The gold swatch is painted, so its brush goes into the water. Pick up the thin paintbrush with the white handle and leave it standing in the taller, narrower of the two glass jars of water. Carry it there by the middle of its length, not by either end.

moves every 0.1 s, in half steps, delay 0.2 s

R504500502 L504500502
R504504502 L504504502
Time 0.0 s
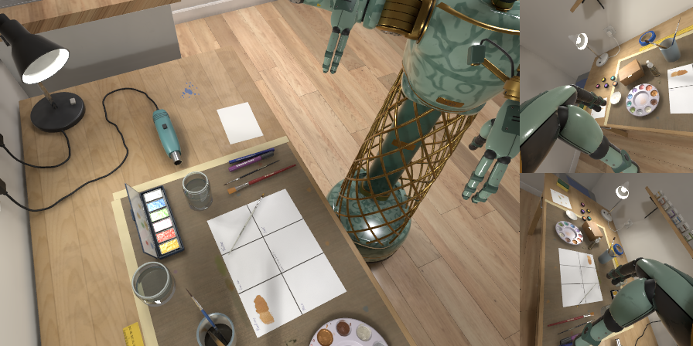C557 R539609391500600500464500407080t513490603i518589604m503590605e523603443 L582607320500600500536500593080t513510603i518411604m503411605e643562365

R504514502e500516500 L504516502e495518498
R504528502e500530500 L504528502e495534498
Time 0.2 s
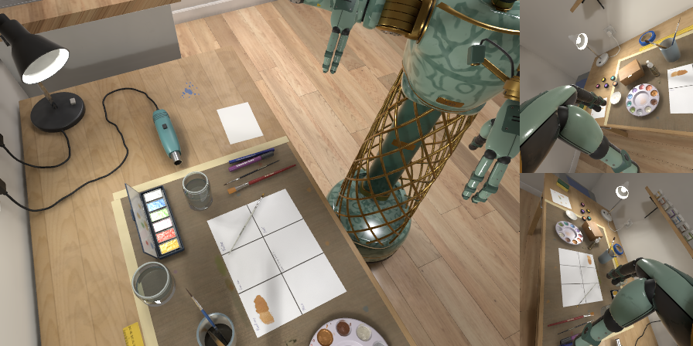C557 R539609391500600500464500407080t513490603i518589604m503590605e523603444 L582607320500600500536500593080t513510603i518411604m503411605e642562365

R504540502e501542503 L504540502e495542498
R502550501e503548508 L504550502e495542498
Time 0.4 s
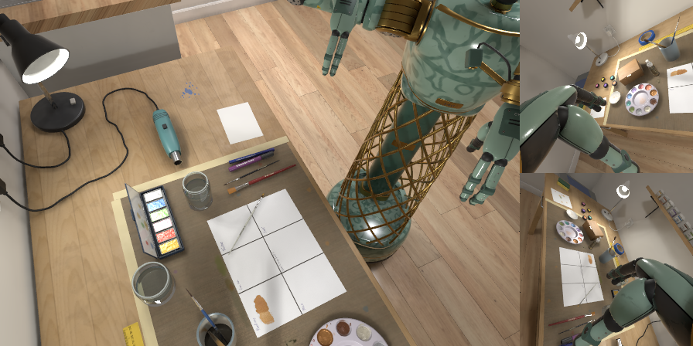C557 R539611391500600500464500407080t513490603i518589604m503590605e523605444 L582609320500600500536500593080t513510603i518411604m503411605e642563365

R504546502e502544505 L505548502e496542498
R504538502e501540503 L504540502e496542498
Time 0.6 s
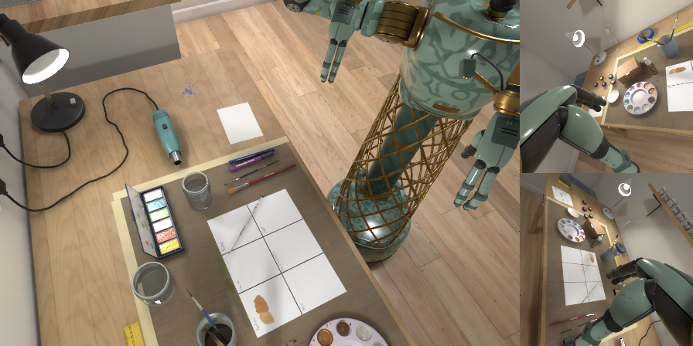C557 R539616391500600500464500407080t513490603i518589604m503590605e523609444 L582614320500600500536500593080t513510603i518411604m503411605e642567365

R504534502e500538500 L504534502e495542498
R504536502e500538500 L504536502e494542499
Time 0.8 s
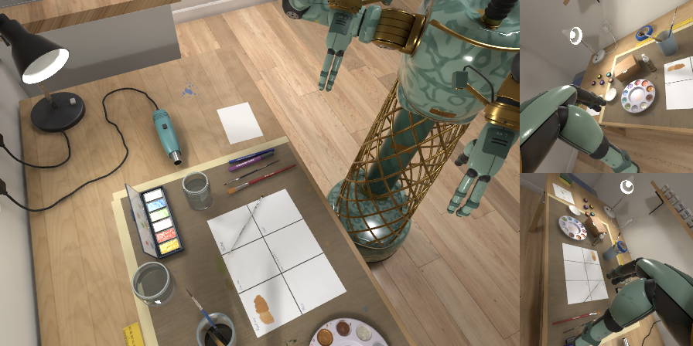C557 R539621391500600500464500407080t513490603i518589604m503590605e524614445 L582619320500600500536500593080t513510603i518411604m503411605e642571365

R504538500e500540500 L504540502e494542499
R504538500e500540500 L504540502e495542498
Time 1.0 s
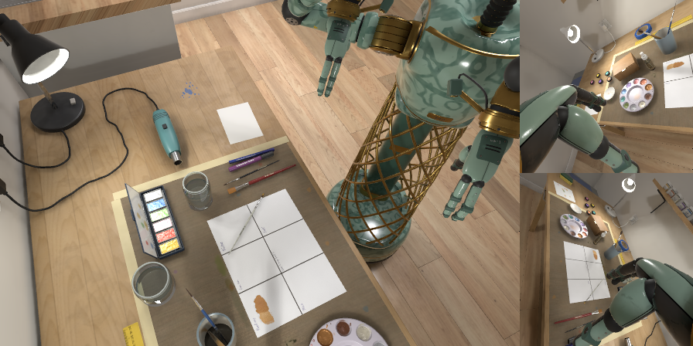C557 R539625391500600500464500407080t513490603i518589604m503590605e524618445 L582623320500600500536500593080t513510603i518411604m503411605e642576365

R504536502e500538500 L504536502e496542498
R504536502e500538500 L504536502e496542498
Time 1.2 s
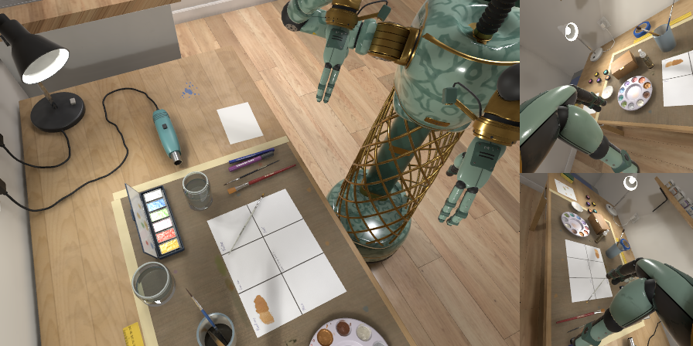C557 R539629391500600500464500407080t513490603i518589604m503590605e524622445 L582628320500600500536500593080t513510603i518411604m503411605e642580365

R504536502e500540500 L504538502e496542498
R504534502e500538500 L504536502e495542498
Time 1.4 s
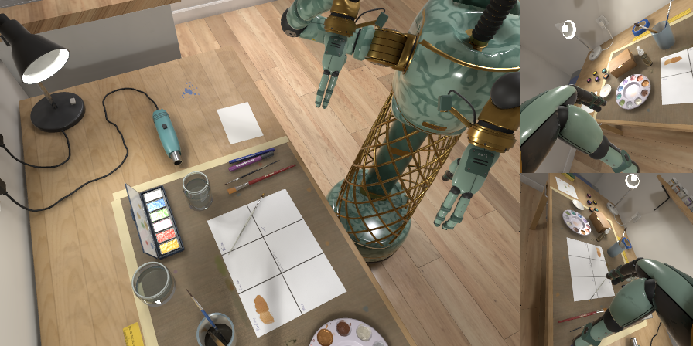C557 R539634391500600500464500407080t513490603i518589604m503590605e524626445 L582632320500600500536500593080t513510603i518411604m503411605e642584365

R502530501e499534497 L504530502e496542498
R502520501e499526493 L504520502e496536498
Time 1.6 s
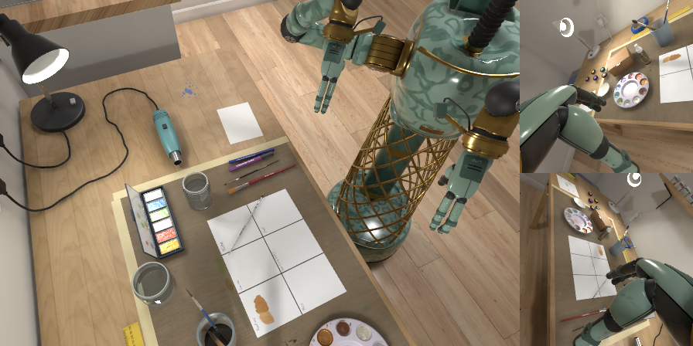C557 R539638391500600500464500407080t513490603i518589604m503590605e524631445 L582636320500600500536500593080t513510603i518411604m503411605e642588365

R504506502 L504508502
hold
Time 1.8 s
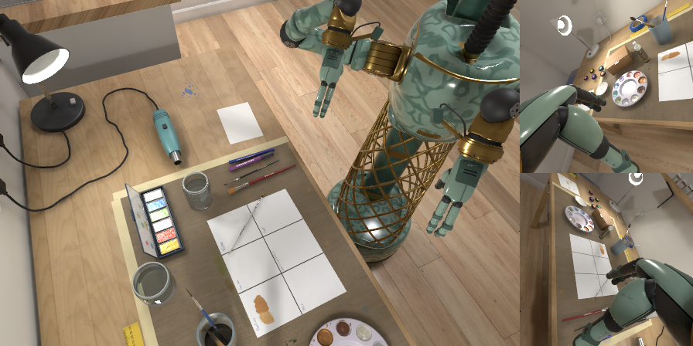C557 R539641391500600500464500407080t513490603i518589604m503590605e523634444 L582639320500600500536500593080t513510603i518411604m503411605e642592365

hold
hold
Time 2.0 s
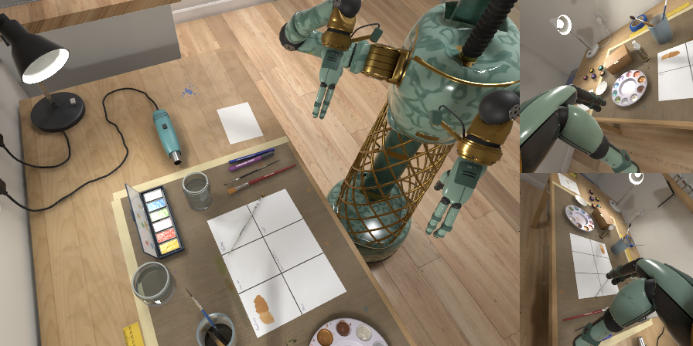C557 R539641391500600500464500407080t513490603i518589604m503590605e523636443 L582639320500600500536500593080t513510603i518411604m503411605e642595365

hold
hold
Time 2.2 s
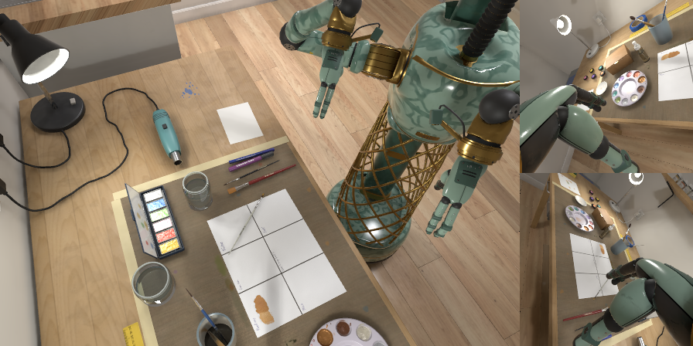C557 R539641391500600500464500407080t513490603i518589604m503590605e523636443 L582639320500600500536500593080t513510603i518411604m503411605e642594365

Ri499500500m500489500
Ri497500500m500467492
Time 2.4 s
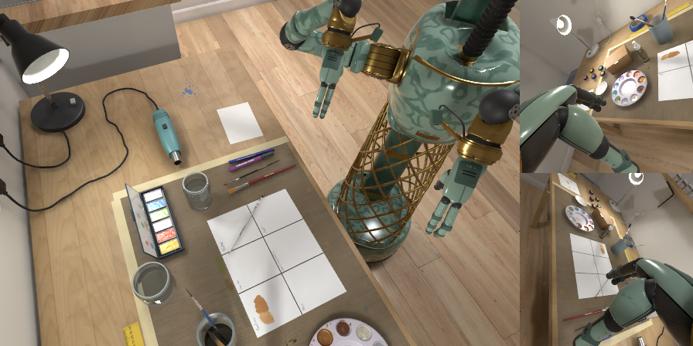C557 R539641391500600500464500407080t513490603i518589604m503590605e523636444 L582639320500600500536500593080t513510603i518411604m503411605e642594365

Ri496500500m501452473
Ri496500500m502460461
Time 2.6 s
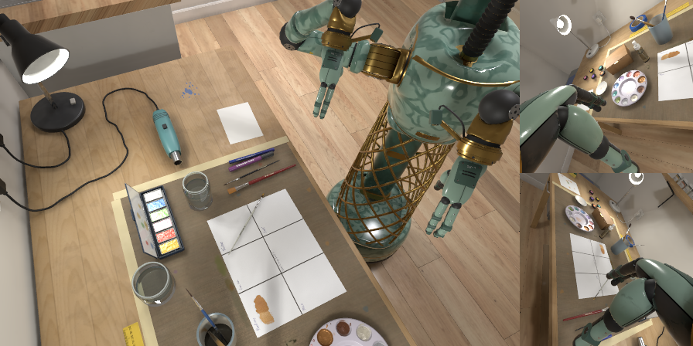C557 R539641391500600500464500407080t513490603i517589604m503583605e523636444 L582639320500600500536500593080t513510603i518411604m503411605e642594365

Rm502480466
hold
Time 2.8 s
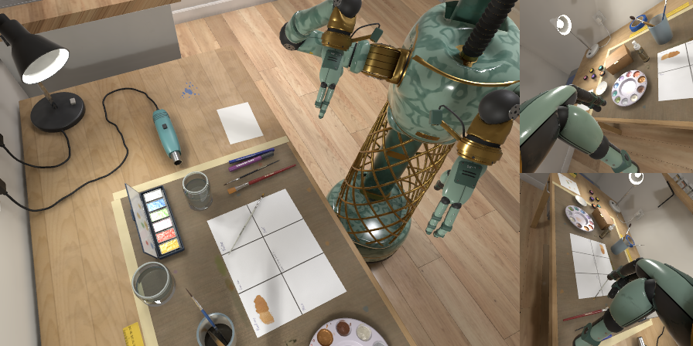C557 R539641391500600500464500407066t513490603i515589604m504548589e523636444 L582639320500600500536500593080t513510603i518411604m503411605e642594365

hold
hold
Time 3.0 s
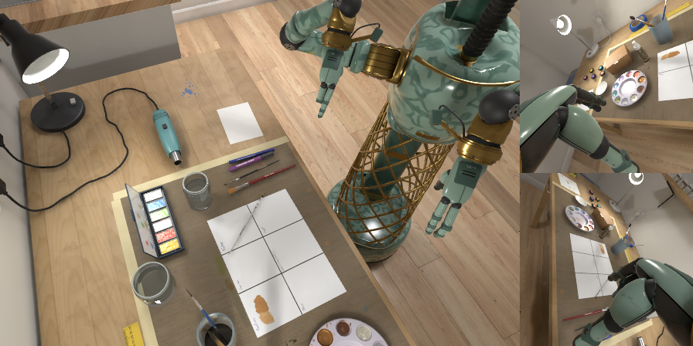C557 R539641391500600500464500407060t513490603i513588604m505537566e523636444 L582639320500600500536500593080t513510603i518411604m503411605e642594365

R487506485500506500500t500506501i500494501
R470514464499512502500t500510499i500488494
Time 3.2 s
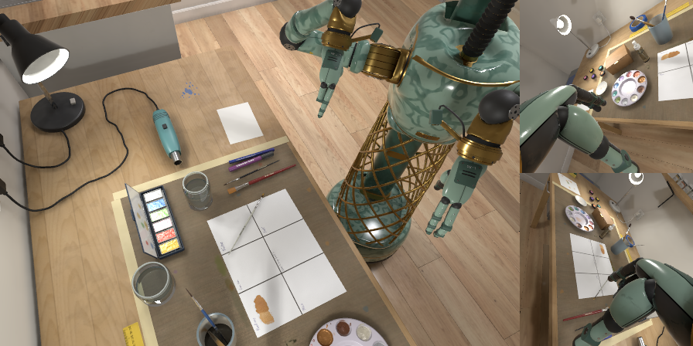C557 R539641391500600500464500407060t513490603i513588604m505537563e523636444 L582639320500600500536500593080t513510603i518411604m503411605e642594365

R454522446499518502500t500512494i500488491
R442528434499526502500t500513488i500491488
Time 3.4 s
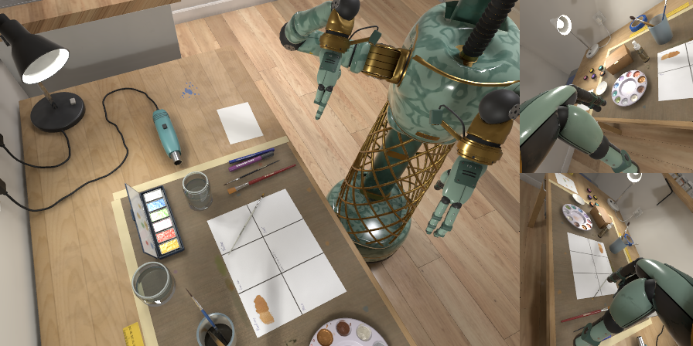C557 R536642388500600500461500408055t513493604i513584606m505537563e523636443 L582639320500600500536500593080t513510603i518411604m503411605e642594365

R438532430499532502500t500511488i500492490
R438534430498536504500t501512492i501490495
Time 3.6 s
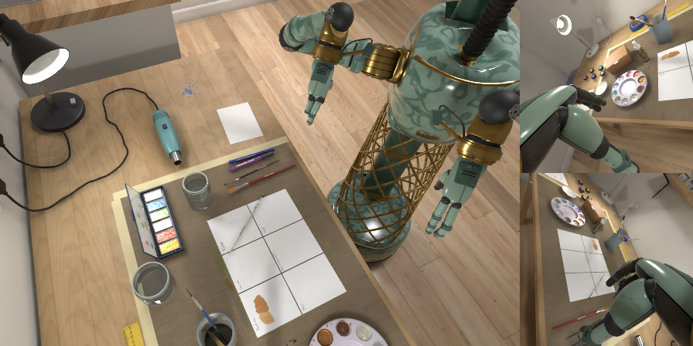C557 R531644382500600500454500411041t513501601i513573599m505537563e523635442 L582639320500600500536500593080t513510603i518411604m503411605e642594365

R442536434496538505500t501511496i501490497
R446536440496538505500t501510498i501494499
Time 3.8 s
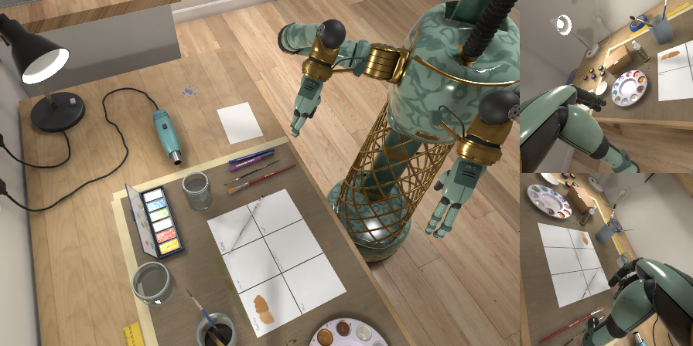C557 R524648374500600501444501417031t513509593i513568593m505537563e522635438 L582639320500600500536500593080t513510603i518411604m503411605e642594365

R451536444497538503500t501509499i501494499
R454536446498538504500i500495500
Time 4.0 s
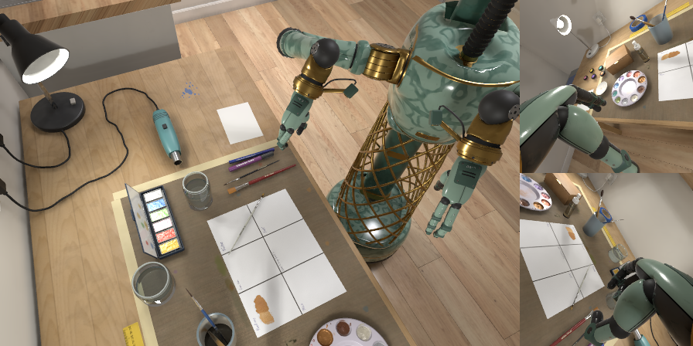C557 R517652367499600500433499426021t514516591i514562592m505537563e521634434 L582639320500600500536500593080t513510603i518411604m503411605e642594365

R457538450498538504500t499499500i500496499m500500499e499506445
R459540455496538505500t499496500i500498500
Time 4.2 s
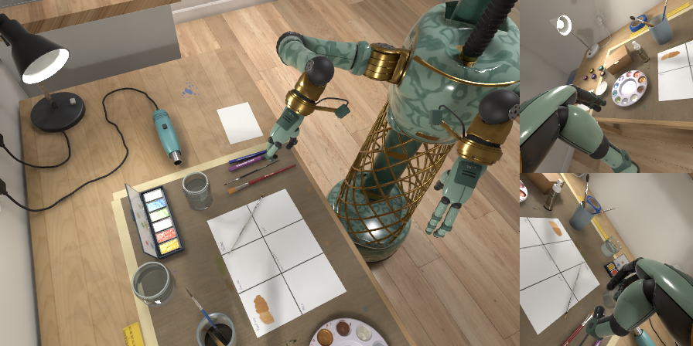C557 R510657359499600500421499439013t514522590i514558591m505537563e521633425 L582639320500600500536500593080t513510603i518411604m503411605e643594365

R462542458496538505500t500501500
R464542459498538504500t500502499i500497499
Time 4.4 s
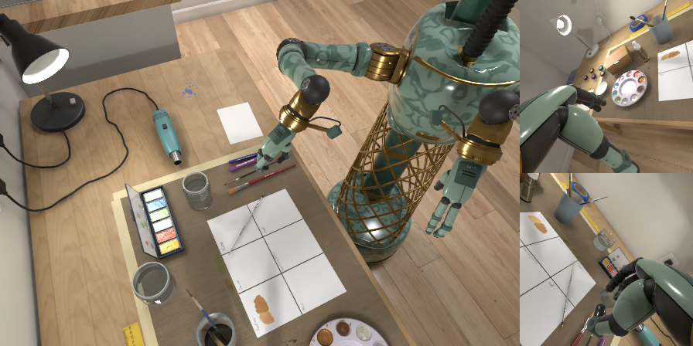C557 R505662354498600500413498451014t514520590i514557591m505537562e521634420 L582639320500600500536500593080t513510603i518411604m503411605e643594365

R467544461498538504500t501510497i502490496m500500498
R470546464497538503500t500501500i500499500m500500501
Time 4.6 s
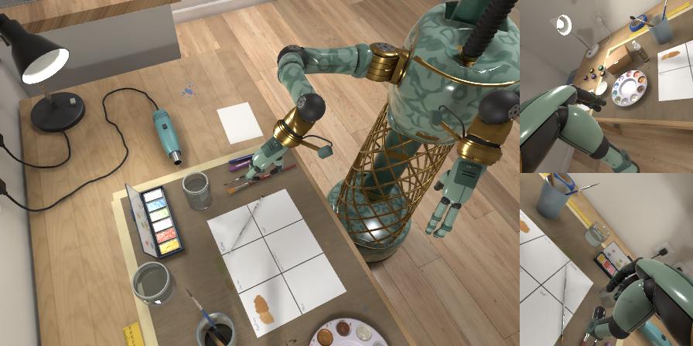C557 R501666349497600500407497464012t514521590i514556591m506537562e522634413 L582639320500600500536500593080t513510603i518411604m503411605e643594365

R473550468497538503500i499503502m500500501
R475556473498538504500
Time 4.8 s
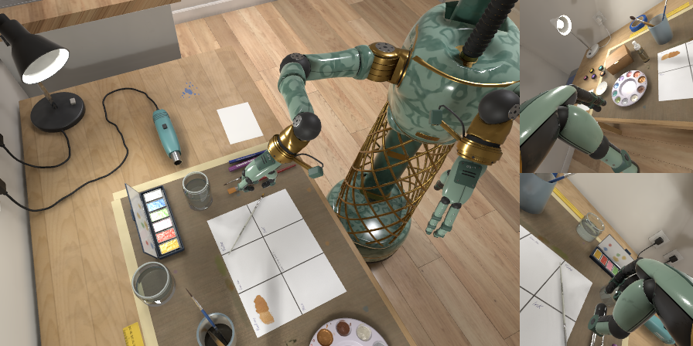C557 R498670346496600500403497474006t514525589i515551589m506537561e522634410 L582639320500600500536500593080t513510603i518411604m503411605e643594365

R480562477498536504500
R484564482498534504500i500501500
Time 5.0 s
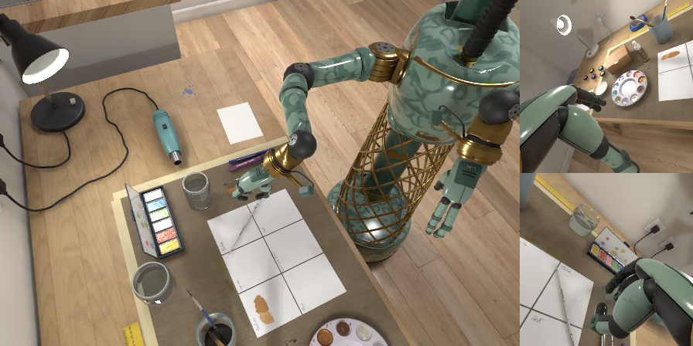C557 R495676342496600500401496488009t514523590i515555591m506537562e524636404 L582639320500600500536500593080t513510603i518411604m503411605e643594365

R492558490498522504500
R499546497497510501500
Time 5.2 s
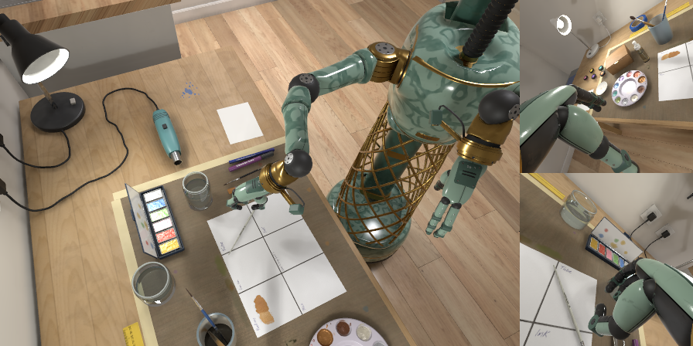C557 R493683340495600501400495501011t514523590i514556592m506537562e527638397 L582639320500600500536500593080t513510603i518411604m503411605e643594365

R502526501497504501500
hold
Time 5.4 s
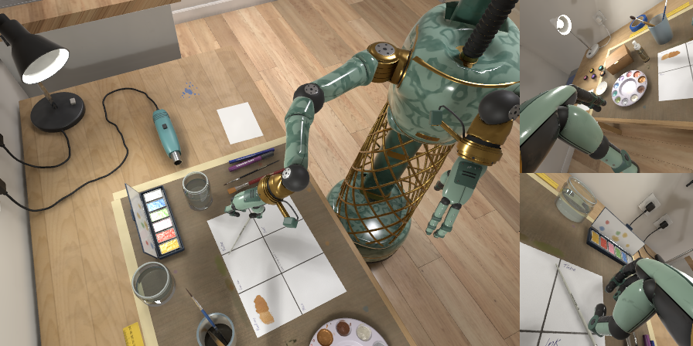C557 R492689338495600501400495508011t514522590i514556592m506537562e530641393 L582639320500600500536500593080t513510603i518411604m503411605e643594365

hold
hold
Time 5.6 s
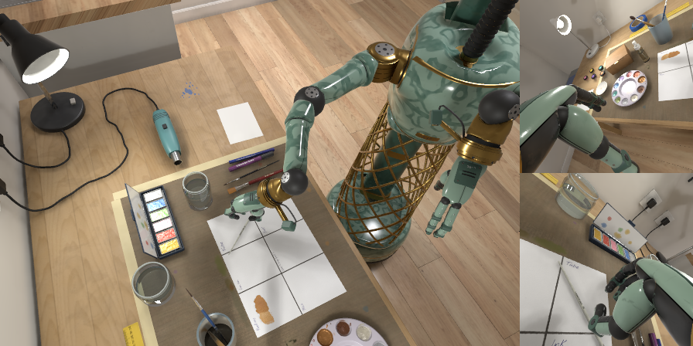C557 R491691338495600500401495509011t514522590i514556592m506537562e530643392 L582639320500600500536500593080t513510603i518411604m503411605e643594365

hold
hold
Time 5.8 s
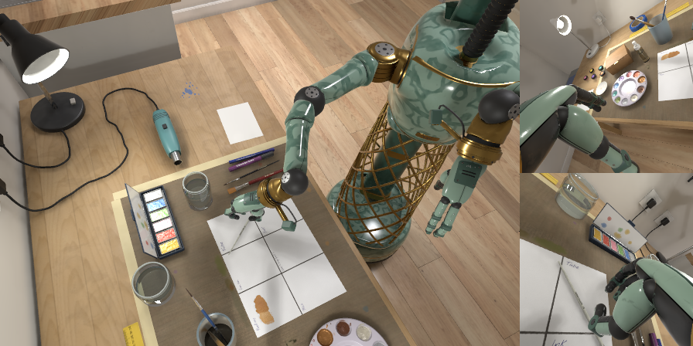C557 R491691338494600500401494509011t514522590i514556592m506537562e530643392 L582639320500600500536500593080t513510603i518411604m503411605e643594365

R505498504
R506498505
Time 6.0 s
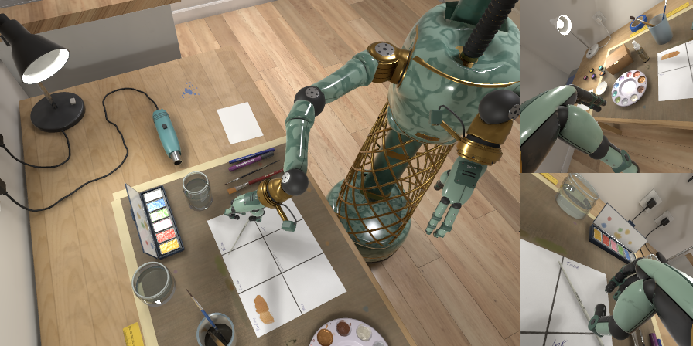C557 R491691338494600500401494509011t514522590i514556592m506537562e530643392 L582639320500600500536500593080t513510603i518411604m503411605e643594365

R506498505
hold
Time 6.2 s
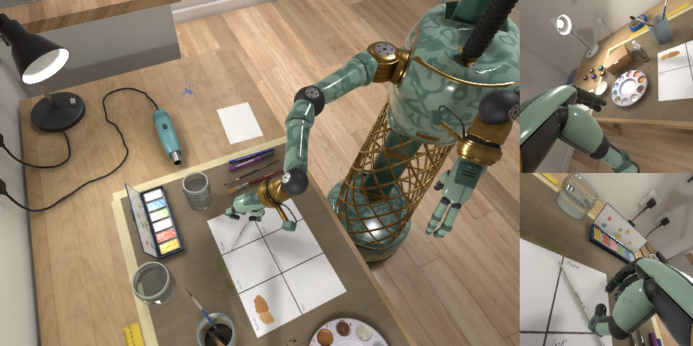C557 R492691338494600500401494509011t514522590i514556592m506537562e530643392 L582639320500600500536500593080t513510603i518411604m503411605e643594365

R505498504
hold
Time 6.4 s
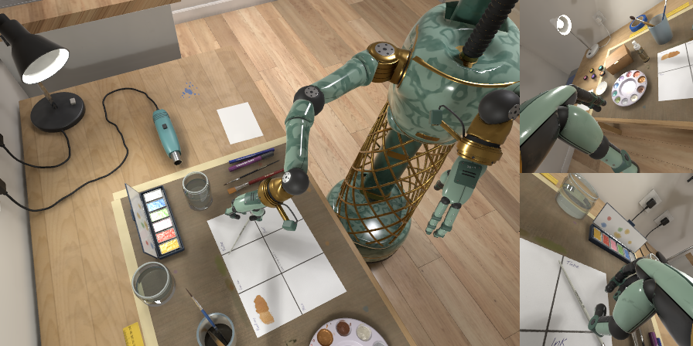C557 R492691339494600500401494509011t514522590i514556592m506537562e530643392 L582639320500600500536500593080t513510603i518411604m503411605e643594365

R503504503
R501522503
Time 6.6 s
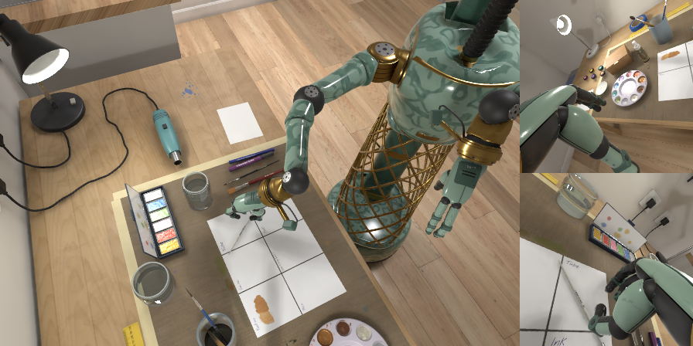C557 R492691339494600500401494509011t514522590i514556592m506537562e530643392 L582639320500600500536500593080t513510603i518411604m503411605e643594365

R501536503
R501536503
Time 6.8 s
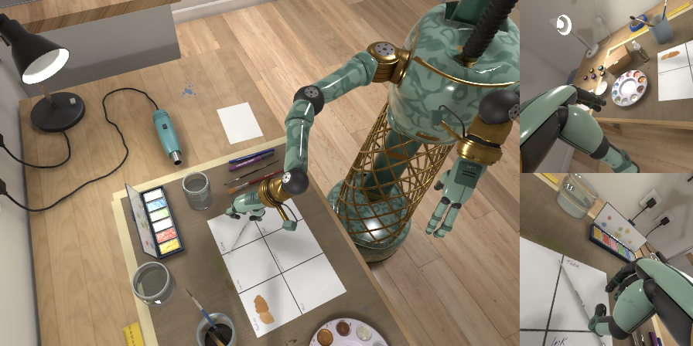C557 R492692339494600500401494509011t514522590i514556592m506537562e530643392 L582639320500600500536500593080t513510603i518411604m503411605e643594365

R503532503
R504524506
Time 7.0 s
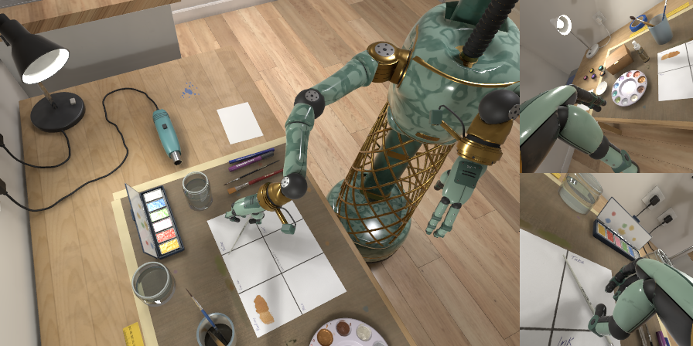C557 R492697339495600500401495509011t514522590i514556592m506537562e531645392 L582639320500600500536500593080t513510603i518411604m503411605e643594365

R505518504
R503512503
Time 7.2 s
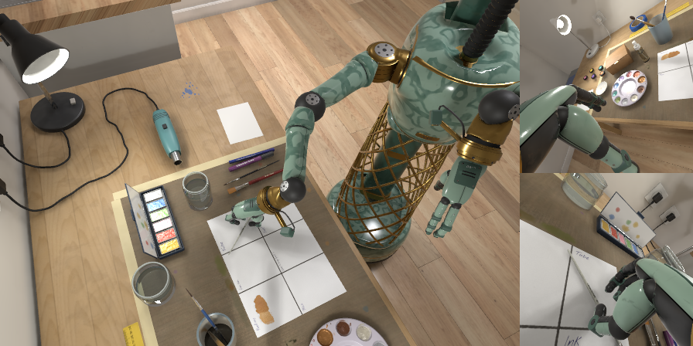C557 R491700339494600500401494509011t514522590i514556592m506537562e531646391 L582639320500600500536500593080t513510603i518411604m503411605e643594365

R503508503
hold
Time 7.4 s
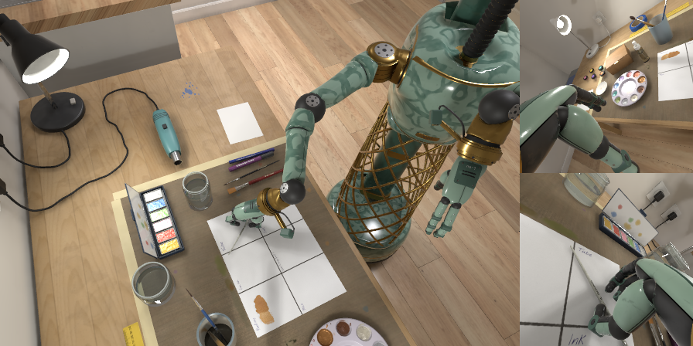C557 R491702339494600500401494509011t514522590i514556592m506537562e531647391 L582639320500600500536500593080t513510603i518411604m503411605e643594365

hold
Rt501500501
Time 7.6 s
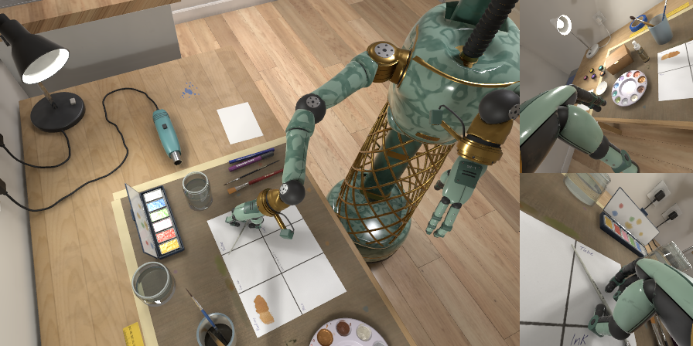C557 R491703339494600500401494509011t514523590i514556592m506537562e532648391 L582639320500600500536500593080t513510603i518411604m503411605e643594365

hold
Rt501504501i501495500
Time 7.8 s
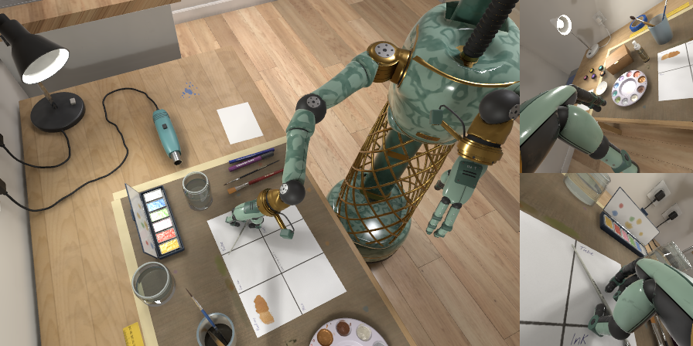C557 R491703339494600500401494509011t514523590i514556592m506537562e532648391 L582639320500600500536500593080t513510603i518411604m503411605e643594365

hold
Rt500504500i500495500
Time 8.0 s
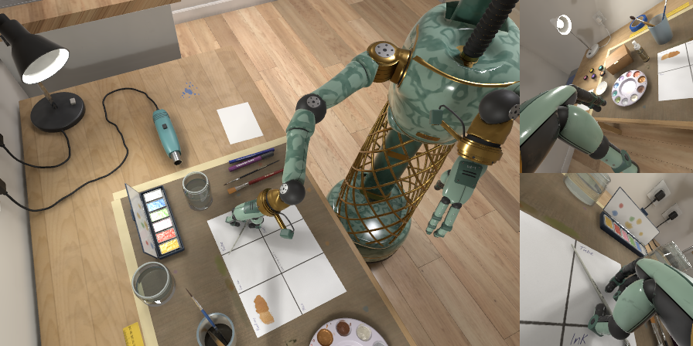C557 R491702339495600500401495509011t514523590i514556592m506537562e532648391 L582639320500600500536500593080t513510603i518411604m503411605e642594365

Ri500495500
Ri500495500
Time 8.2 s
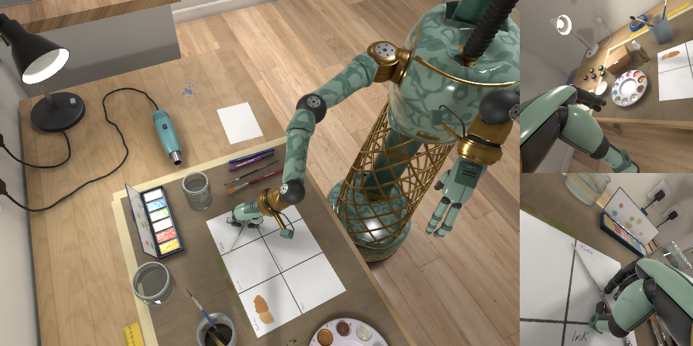C557 R491702339495600500401495509006t515526590i515552592m506537562e532648391 L582639320500600500536500593080t513510603i518411604m503411605e642594365

Rt500502500i501495500
Ri501495500
